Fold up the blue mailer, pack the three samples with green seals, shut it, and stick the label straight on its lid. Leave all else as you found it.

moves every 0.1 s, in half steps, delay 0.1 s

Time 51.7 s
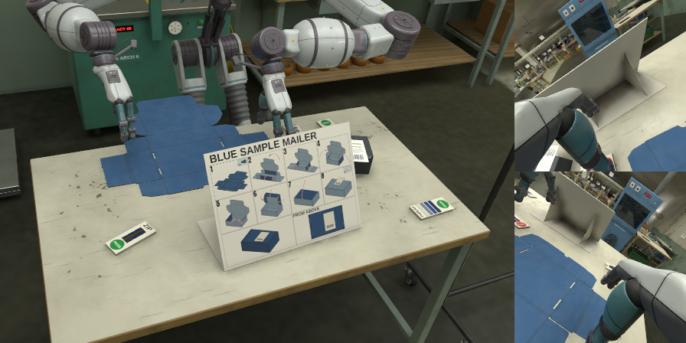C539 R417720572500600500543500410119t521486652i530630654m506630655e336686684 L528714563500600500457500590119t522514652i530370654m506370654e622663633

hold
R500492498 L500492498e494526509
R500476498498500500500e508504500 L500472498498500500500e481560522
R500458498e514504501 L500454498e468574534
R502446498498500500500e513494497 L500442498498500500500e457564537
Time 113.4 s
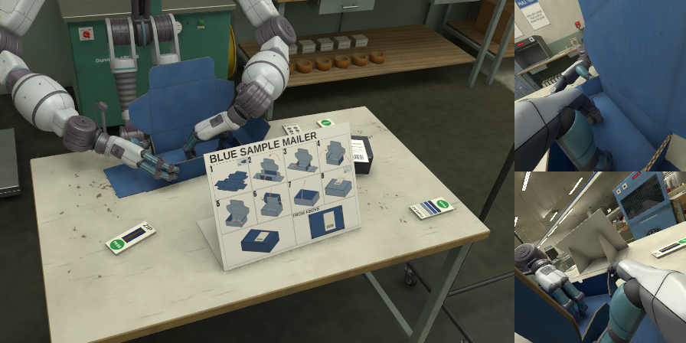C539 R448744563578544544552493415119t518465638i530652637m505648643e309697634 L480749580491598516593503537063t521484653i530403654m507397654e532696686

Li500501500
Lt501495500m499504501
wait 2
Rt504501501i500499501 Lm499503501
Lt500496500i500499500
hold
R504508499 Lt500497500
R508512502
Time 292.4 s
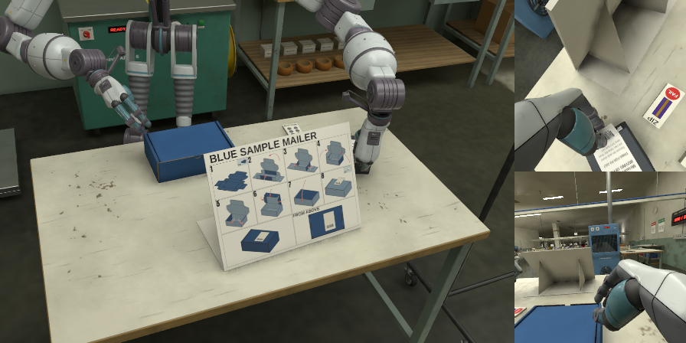C539 R433718569568572484513467406011t521542653i530574655m506574654e303708673 L594731566500577564499436577000t521452653i529437655m506433654e579659661

L500448510i500506498m500503499
L498440516e520468519
L501434521e522464521
L501428523e521464523
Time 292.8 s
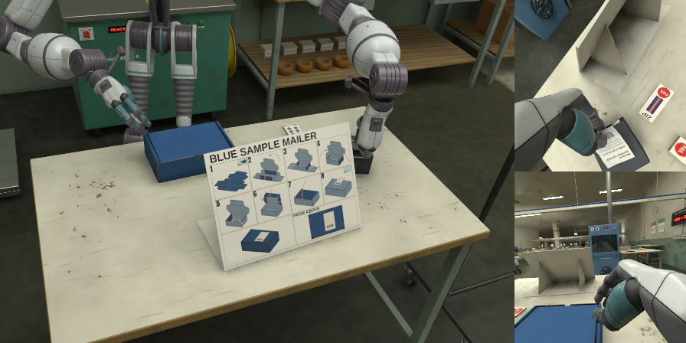C539 R433717569568572484513467406011t521542653i530574655m506574654e303708673 L594719569500577564499436577000t521453653i530437655m506433654e582654664

L501424523e519466523
L488422526e520464527
L469426530502498502500
L444446539503496503500
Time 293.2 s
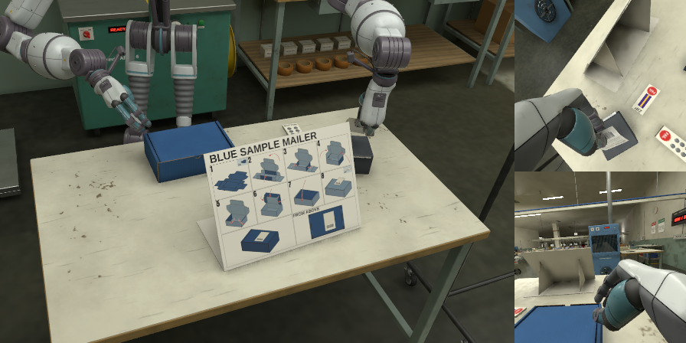C539 R433717569568572484513467406011t521542653i530574655m506574654e303708673 L592703574500577564499436577000t521452653i530437655m506433654e587646670

L421472540504492501500
L403492538504488501500
L394504533502488502500
L392506525502488502500
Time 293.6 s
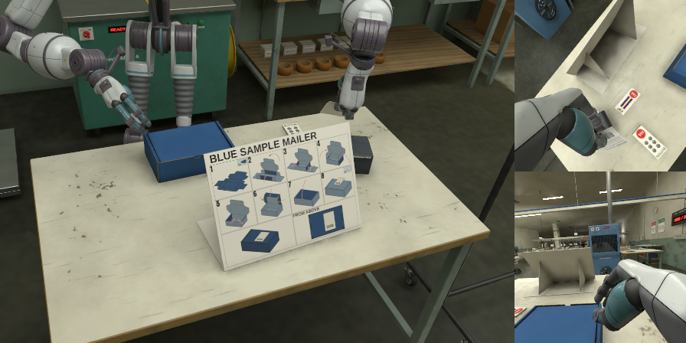C539 R433718570568572484513467406011t521542653i530574655m506574654e303708673 L575698582496576565494435576000t521452653i530437655m506433654e590641678

L386508513503488503500
L385510499503488503500
L385510484503490503500e479542458
L386508478502490500500
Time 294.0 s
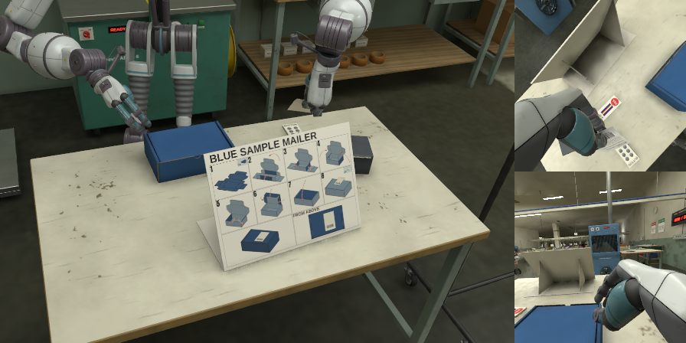C539 R433718570568572484513467406011t521542653i530574655m506574654e303708673 L551699584490575565489434575000t521452653i530437655m506433654e589645678

L386508478502488500500
L386508480502488502500
L386508480503490503500
L386508478502490500500e461532438
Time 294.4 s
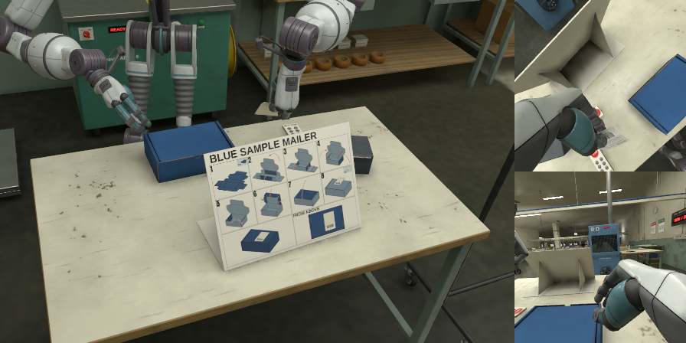C539 R433717569568572484513467406011t521542653i530574655m506574654e303708673 L526701580485574565483433572000t521452653i530437655m506433654e582655667

L386508478502490500500e463516436
L388508481502490502500e465506437
L386508480502490502500e461510436
L388506481502488500500e460504433
